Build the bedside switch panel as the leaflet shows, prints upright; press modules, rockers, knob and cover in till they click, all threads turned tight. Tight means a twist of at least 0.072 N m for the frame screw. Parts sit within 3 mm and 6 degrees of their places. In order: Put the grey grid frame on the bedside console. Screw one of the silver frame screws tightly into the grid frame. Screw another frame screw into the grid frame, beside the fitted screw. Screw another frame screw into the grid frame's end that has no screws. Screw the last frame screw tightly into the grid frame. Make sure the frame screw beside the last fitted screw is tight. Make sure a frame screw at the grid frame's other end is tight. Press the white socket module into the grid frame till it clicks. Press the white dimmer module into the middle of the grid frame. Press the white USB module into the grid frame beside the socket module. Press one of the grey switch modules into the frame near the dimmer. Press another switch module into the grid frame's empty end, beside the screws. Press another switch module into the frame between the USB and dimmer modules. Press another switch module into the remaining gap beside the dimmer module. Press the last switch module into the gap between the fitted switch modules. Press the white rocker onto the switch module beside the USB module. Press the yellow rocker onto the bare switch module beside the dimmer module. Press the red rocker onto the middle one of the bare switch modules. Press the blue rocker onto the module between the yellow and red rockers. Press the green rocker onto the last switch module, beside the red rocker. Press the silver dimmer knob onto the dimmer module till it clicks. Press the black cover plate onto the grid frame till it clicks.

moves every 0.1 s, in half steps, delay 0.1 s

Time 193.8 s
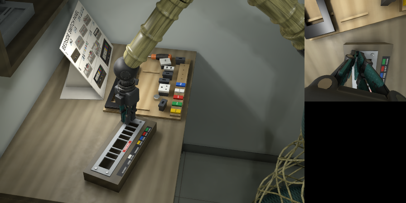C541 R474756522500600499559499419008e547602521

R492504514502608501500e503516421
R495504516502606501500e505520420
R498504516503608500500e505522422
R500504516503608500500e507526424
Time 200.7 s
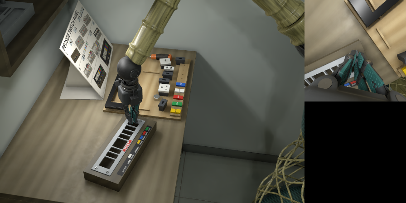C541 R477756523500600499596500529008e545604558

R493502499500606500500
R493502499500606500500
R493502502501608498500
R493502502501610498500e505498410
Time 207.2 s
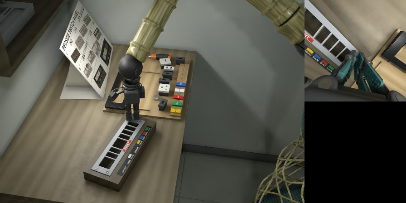C541 R478756525500600500491500600008e545618585

R501502496500546500500
R502504491500586500500
R499504489500604500500
R497504490500610500500
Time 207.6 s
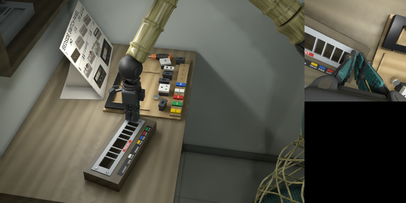C541 R478756524500600500544500590008e545612576

R496506492500608500500
R493504492500608500500
R493504492500608500500
R492504494500610500500
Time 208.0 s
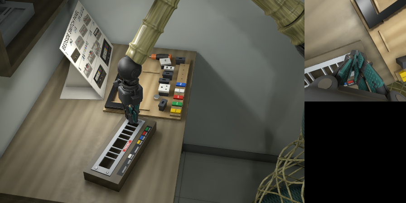C541 R477756523500600500592500539008e545606563

R492504497500608500500
R491504498500608500500
R490504500500608500500
R492504501500608500500
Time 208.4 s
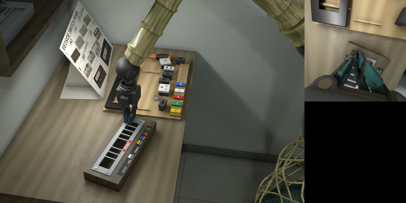C541 R476756523500600499591500459008e545602547

R493504502500610500500
R493504505502608501500
R495504506503610500500
R495504506503608500500
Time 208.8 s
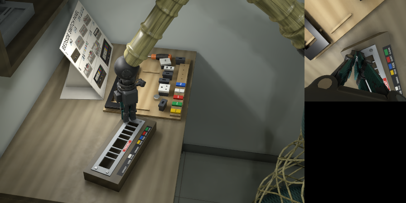C541 R474756524500600499532499405008e546601532

R498504506502608501500
R499504507502608501500
R502504507500610500500
R505504507501608498500
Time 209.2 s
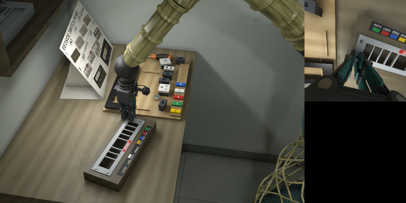C541 R475756526500600499443499418008e548603513

R506504505503608500500
R506504505503608500500
R508504503501608498500
R509504502501608498500
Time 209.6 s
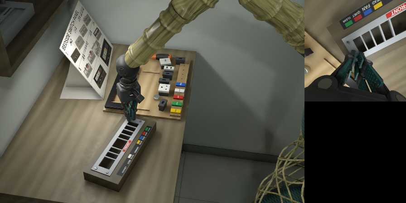C541 R476756527500600499401500486008e549607497

R508504499501608498500
R508504499501604498500
R507502498502584497500e512538430
R506502499502562497500
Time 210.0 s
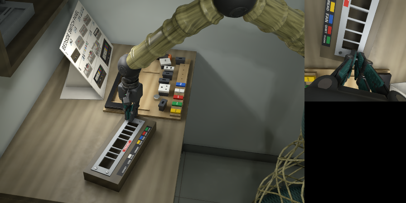C541 R477756527500600499414500551008e551612486

R504502498503534500500
hold
R502502501500502500500
hold
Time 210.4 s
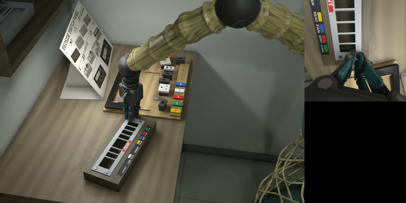C541 R478756526500600500427500568008e553616479

R502502501500500500510
R502502501501500498508
hold
hold
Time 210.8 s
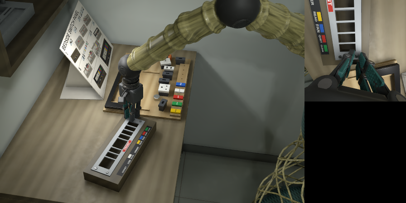C541 R478756527500600500427500568016e552616479

R500500500500492500500
R497496500500454500500
R494492501500414500500
R493492502500396500500
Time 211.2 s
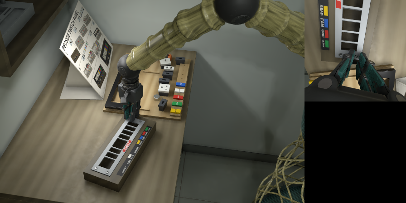C541 R477755527500600500413500549016e552614481

R492494501500392500500e491466567
R491498498500394500500
R492498497499392502500
R492498497499392502500
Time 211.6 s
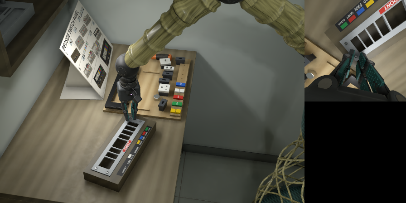C541 R476755527500600500405501469016e550607496

R494498495500394500500
R495500493500394500500
R496500492500392500500
R499498492502394501500
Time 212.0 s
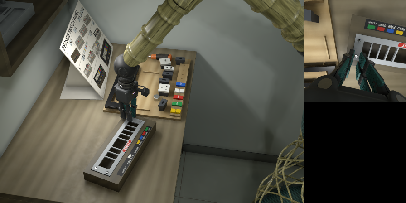C541 R474755525500600500458500409016e548602513

R502498491500394500500
R503498490500392500500
R502500491500392500500e495498565
R505500494500394500500
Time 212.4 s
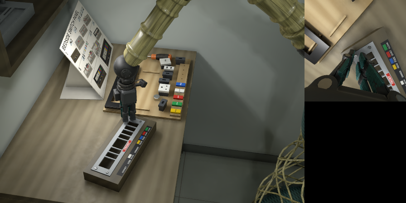C541 R474755524500600500548500412016e547600532

R506500492500394500500
R507500495500394500500
R508500496500396500500
R510498497500394500500
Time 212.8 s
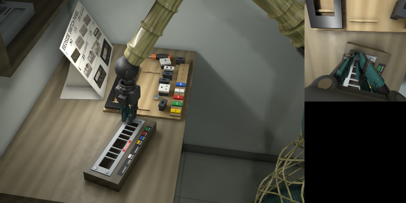C541 R475755522500600500593500464016e546601543

R508498499500392500500
R507498501500392500500
R508500503500394500500
R508502503498396499500
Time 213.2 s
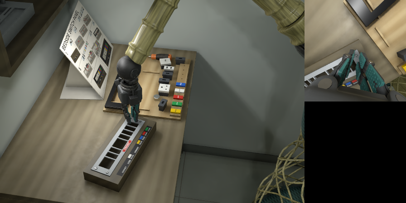C541 R477755522500600500589500545016e545605560

R506502505498394499500
R505504507500394500500
R505504507500396500500
R503504505500416500500
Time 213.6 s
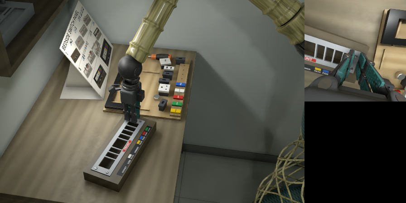C541 R478755524500600500520500598016e545615581

R502504504499440502500
R502502501500468500500
R500500500500490500500
hold
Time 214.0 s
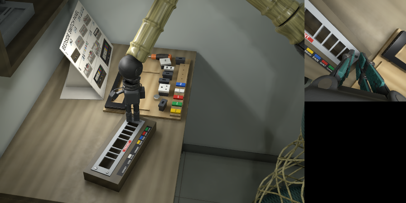C541 R478756525500600500491500600016e545618586

hold
R500498500500500500484
hold
R501500498
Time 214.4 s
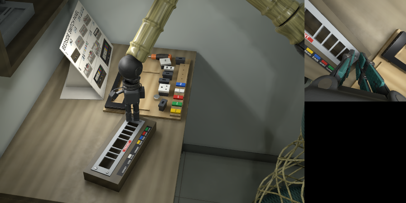C541 R478756525500600500491500600008e545618586

hold
R501500498500508500500
R501502496500546500500
R500504490500586500500
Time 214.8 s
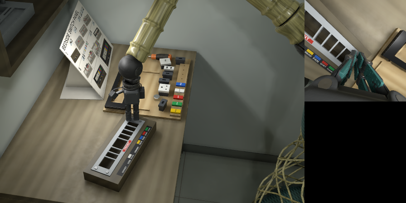C541 R478756524500600500506500600008e545616583

R499504489500604500500
R497504490500606500500
R495504491500606500500
R495504491498610499500
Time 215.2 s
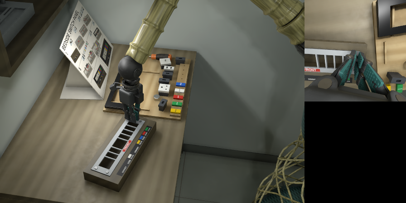C541 R478756523500600500569500572008e545610572

R493504492500608500500
R492504494500606500500
R491504495500608500500
R490504497500608500500
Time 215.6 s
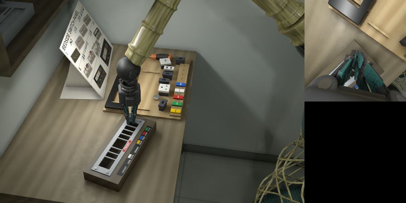C541 R476756523500600500599500489008e545603551

R490504500500610500500
R490504500500610500500
R492504504502608501500
R493504505502606501500
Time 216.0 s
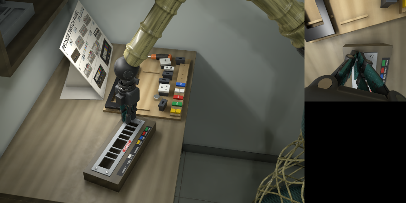C541 R475756523501600500567499426008e545602539

R495504506502608501500
R495504506502608501500
R497504508502610501500
R499504507502608501500
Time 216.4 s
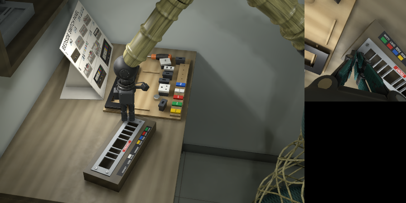C541 R474756525500600499481499402008e547602520

R502504507502608501500
R505504507501606498500
R505504507501608498500
R508504506503610500500
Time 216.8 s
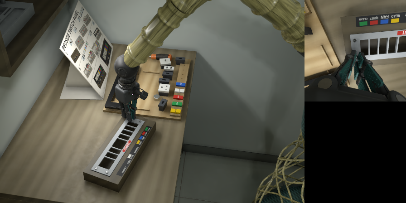C541 R475756526500600499421500438008e548604509

R509504505503608500500
R510504503501608498500
R510504500501610498500
R511504499501606498500e513542416
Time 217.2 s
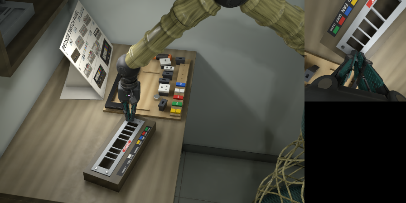C541 R477756527500600499404500527008e551610489

R508502499501584498500
R507502498502562497500
R506502499501534498500
hold
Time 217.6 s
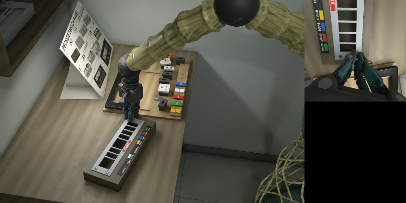C541 R478756526500600500425500567008e552615480

hold
R502502501501500498510
R502502501501500498508
hold
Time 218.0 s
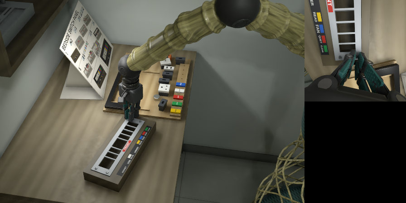C541 R478756527500600500427500568016e552616479

R503502500
R503502500500492500500
R497496500500454500500
R493492502500412500500
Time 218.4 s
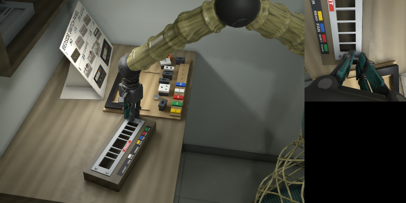C541 R477756526500600500418500557016e552614482

R492492504500394500500
R493494499500394500500e490468564
R492496497500394500500
R491498495502392501500
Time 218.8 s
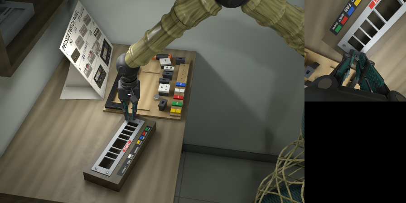C541 R476755527500600500402500479016e550607496

R492500497500394500500
R494500495500392500500
R495498493500392500500
R499498492500394500500
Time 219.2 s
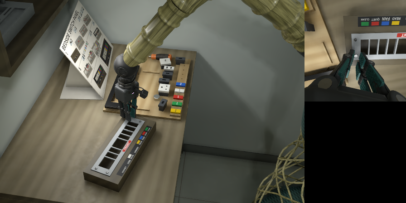C541 R474755526500600500441500419016e549603509

R499498492500396500500
R499500492500394500500
R500500490500392500500
R502500491499394502500
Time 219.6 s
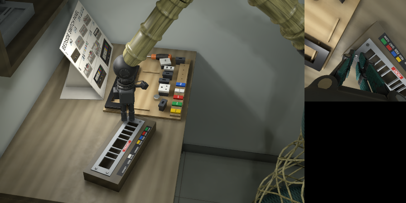C541 R474755524500600500518500402016e547601524

R505500494499394502500
R507500495500394500500
R508500493500394500500
R509500495500392500500
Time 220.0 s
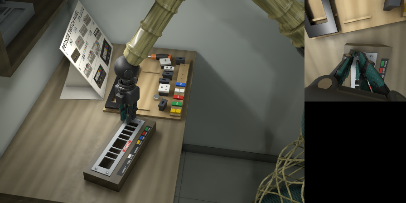C541 R475755523500600500584500447016e546601540

R510498497500394500500
R508498499500394500500e498516567
R507500501500394500500
R508500503500394500500
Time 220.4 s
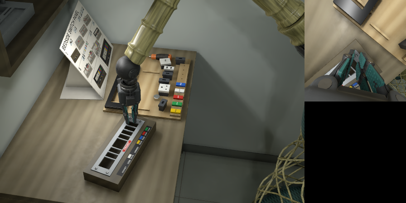C541 R477755522500600500597500526016e545604556

R506500505500396500500
R506500505499394502500
R506504505500392500500
R505506507500396500500
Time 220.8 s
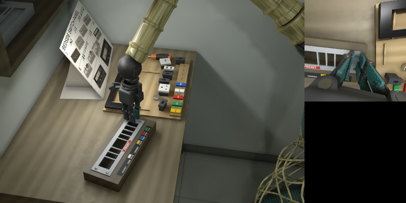C541 R478755523500600500548500588016e545610573

R501506506500416500500
R501504506500442500500
R502502501500468500500
hold
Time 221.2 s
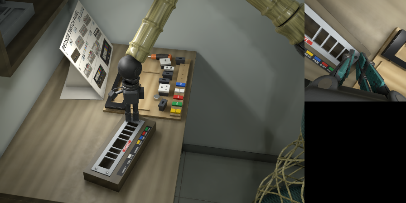C541 R478756525500600500491500600016e544618585

hold
hold
R500500500500502500492
R500500500500500500484
R501500498500500500500
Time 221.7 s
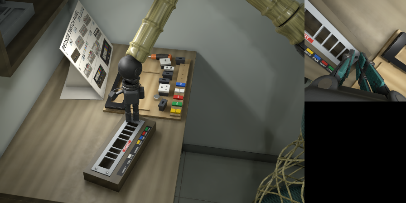C541 R478756525500600500491500600008e544618585

hold
R501500496500526500500
R501502493500568500500
R500502490500596500500
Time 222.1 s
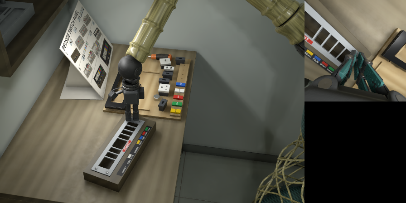C541 R478756524500600500499500600008e544617584

R497504490500606500500
R497504490500608500500
R496504492500608500500
R495504493500608500500
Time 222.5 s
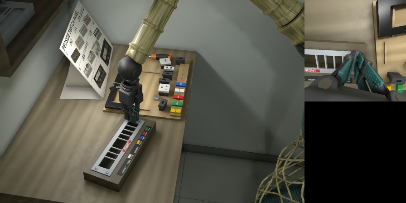C541 R477756523500600500569500572008e544609569

R494504495500608500500
R494504495500608500500
R494504498500608500500
R494504498500608500500
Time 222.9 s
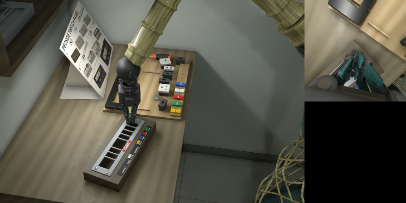C541 R476756523500600500600500498008e545604552

R494504501500606500500
R494504501500608500500
R495504503500608500500
R496504505500608500500
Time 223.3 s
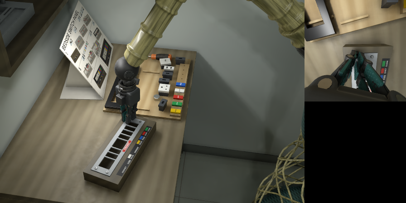C541 R475756523500600500567500426008e546602537

R498504506500608500500
R499504504501608498500
R501504506501608498500
R502504504503608500500
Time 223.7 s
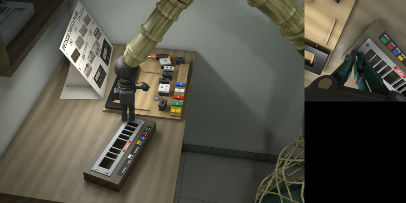C541 R474756525500600499481499402008e547602518

R505504504502608501500
R506504502500608500500
R508504503500608500500
R507504501501608498500
